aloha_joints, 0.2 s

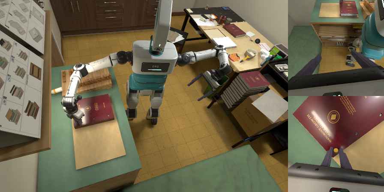R joints 50 73 -40 79 78 -98 34, 434 -552 67, 0 0 -100, 55 83 0, 27. L joints 55 106 -35 123 -41 80 -44, 307 293 258, 14 -58 -80, -93 -35 10, 128. Torso joints 376. Base. Camera 986 -248 1151, -58 14 -80, 8 99 12
[0.962, 1.856, -0.613, 2.152, -0.721, 1.389, -0.760, 1.00, 0.866, 1.282, -0.701, 1.384, 1.356, -1.715, 0.587, 0.21, 0.376, 0.000, 0.000, 0.000]

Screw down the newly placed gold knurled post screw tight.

[0.962, 1.856, -0.613, 2.152, -0.721, 1.389, -0.760, 1.00, 0.871, 1.283, -0.711, 1.382, 1.358, -1.712, 0.107, 0.21, 0.376, 0.000, 0.000, 0.000]
